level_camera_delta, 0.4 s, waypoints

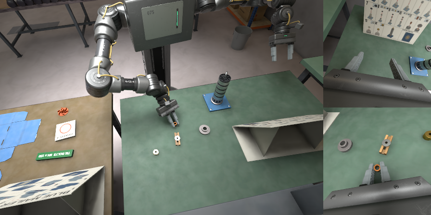R 34 769 443, 40 71 -58, -83 0 -56, 18. L 610 575 712, 9 70 -70, -99 0 -13, 76. Base. Camera 790, -4 81 58, 100 5 0

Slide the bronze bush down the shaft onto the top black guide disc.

R533415521500478500482 L500500500
